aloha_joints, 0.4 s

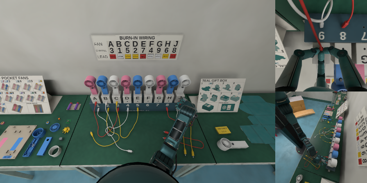R joints 36 24 93 -9 -69 -79, 603 -301 140, 87 2 -50, 22 88 43, 1, tips 0 -12 151, 11 6 150, 1 0 144. Torso joints 660. Base. Head 0 46. Camera 106 1 757, 70 0 -71, 0 -100 0
[0.621, 0.419, 1.618, -0.151, -1.197, -1.382, 0.01, 0.000, -0.012, 0.151, 0.011, 0.006, 0.150, 0.001, 0.000, 0.144, 0.660, 0.000, 0.000, 0.000, 0.001, 0.798]

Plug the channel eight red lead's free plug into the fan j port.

[0.610, 0.431, 1.588, -0.158, -1.176, -1.361, 0.16, 0.000, 0.016, 0.131, -0.020, -0.015, 0.122, 0.017, -0.010, 0.129, 0.660, 0.000, 0.000, 0.000, 0.001, 0.799]
